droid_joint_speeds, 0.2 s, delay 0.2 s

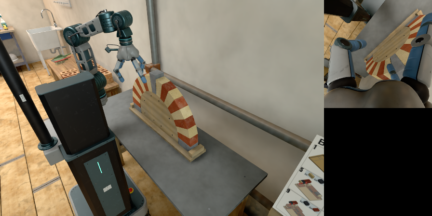R joints 83 66 -11 94 2 97 -60, -145 -302 420, 0 0 -100, 0 -100 0, 87, tips 0 -53 157, 124 0 138, 0 53 157, -124 0 138. Torso joints 595. Base. Camera -980 95 821, 69 -47 -56, -60 -80 -7

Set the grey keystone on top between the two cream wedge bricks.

done
